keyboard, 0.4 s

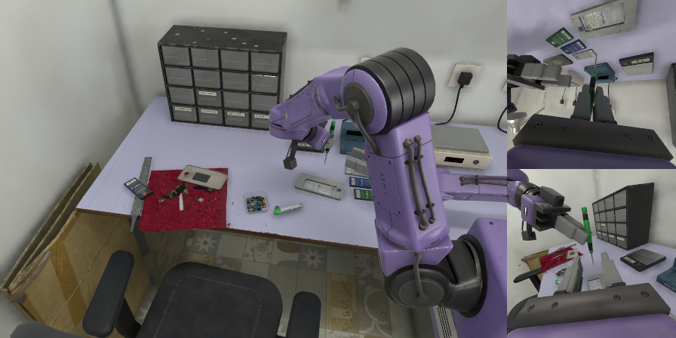R 266 610 722, -86 0 52, 52 0 86, 36. L 196 576 750, 58 65 49, -65 0 76, 12. Camera 756, 0 67 74, 100 0 0

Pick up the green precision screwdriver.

R> a1 f1 w1 L> d1 x12
